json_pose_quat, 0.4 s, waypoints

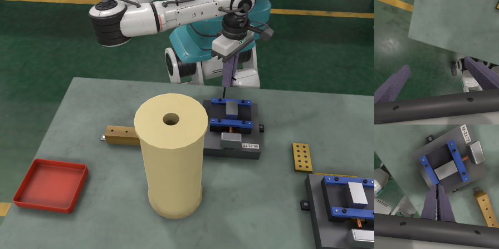R 335 -130 161, 0 0 -100, 48 -88 0, 4. L 398 362 294, 0 0 -100, 0 -100 0, 128. Base. Camera 952 -484 790, -61 22 -76, 34 94 0
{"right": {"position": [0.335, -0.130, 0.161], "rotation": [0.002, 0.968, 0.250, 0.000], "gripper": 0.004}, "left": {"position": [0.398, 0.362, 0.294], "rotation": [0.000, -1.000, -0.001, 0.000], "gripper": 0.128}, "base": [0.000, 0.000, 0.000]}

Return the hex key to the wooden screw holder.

{"right": {"position": [0.339, -0.129, 0.160], "rotation": [0.000, 0.988, -0.154, -0.001], "gripper": 0.000}, "left": {"position": [0.398, 0.362, 0.293]}}
